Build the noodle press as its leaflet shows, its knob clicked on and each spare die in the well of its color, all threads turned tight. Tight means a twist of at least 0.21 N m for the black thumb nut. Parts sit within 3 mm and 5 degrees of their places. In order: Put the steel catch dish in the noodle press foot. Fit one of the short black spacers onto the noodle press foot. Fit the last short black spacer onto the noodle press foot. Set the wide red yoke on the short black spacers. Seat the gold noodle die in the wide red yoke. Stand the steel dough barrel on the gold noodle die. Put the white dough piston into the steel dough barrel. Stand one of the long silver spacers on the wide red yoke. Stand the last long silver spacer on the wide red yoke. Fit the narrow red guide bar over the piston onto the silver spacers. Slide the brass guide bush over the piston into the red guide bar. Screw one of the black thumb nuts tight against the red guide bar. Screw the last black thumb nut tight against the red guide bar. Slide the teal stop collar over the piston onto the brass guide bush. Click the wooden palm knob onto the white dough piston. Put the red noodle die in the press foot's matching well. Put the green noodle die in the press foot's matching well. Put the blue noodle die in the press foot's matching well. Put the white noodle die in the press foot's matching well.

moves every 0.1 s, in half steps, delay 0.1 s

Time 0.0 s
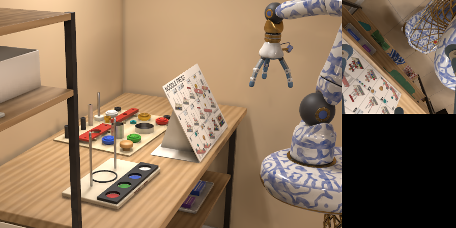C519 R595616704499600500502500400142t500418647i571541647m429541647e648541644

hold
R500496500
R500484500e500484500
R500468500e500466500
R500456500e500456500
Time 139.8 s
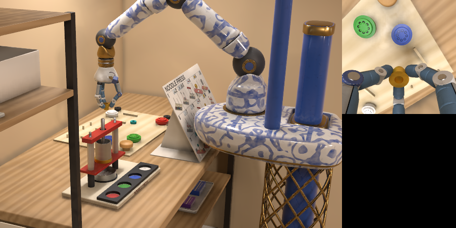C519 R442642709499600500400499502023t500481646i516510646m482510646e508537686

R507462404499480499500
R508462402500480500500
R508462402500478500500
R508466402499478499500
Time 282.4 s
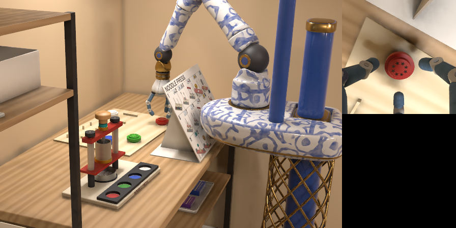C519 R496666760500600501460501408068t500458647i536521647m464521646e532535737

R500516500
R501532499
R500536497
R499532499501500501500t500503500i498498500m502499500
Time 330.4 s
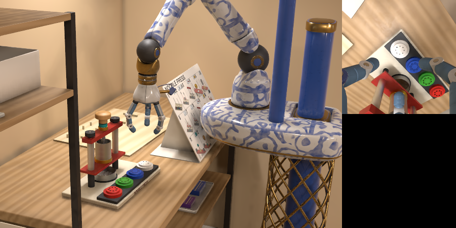C519 R482639637497600501492501400068t500458647i536521646m464521647e526526684

hold
hold
hold
hold
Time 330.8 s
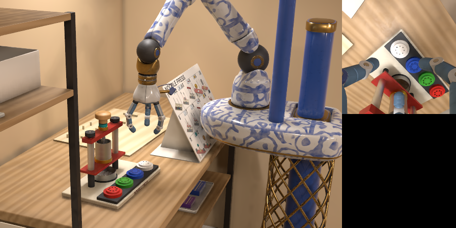C519 R482639637497600501492501400068t500458647i536521646m464521647e526526684

done
